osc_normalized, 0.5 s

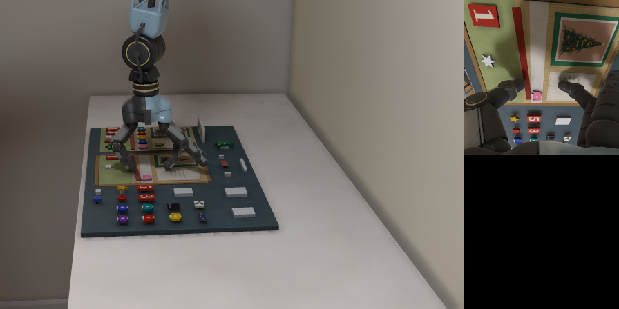R 533 159 884, 4 0 -100, 99 -13 4, 62, tips 0 -44 168, 30 123 159, 0 42 171, -30 124 157. Camera 249 -1532 1542, 26 90 -34, 96 -27 3

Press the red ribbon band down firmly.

[-0.009, -0.001, 0.025, 0.000, 0.000, 0.000, 0.18, 0.000, 0.000, -0.001, 0.000, 0.005, -0.007, 0.000, -0.007, -0.010, 0.000, 0.000, 0.000]
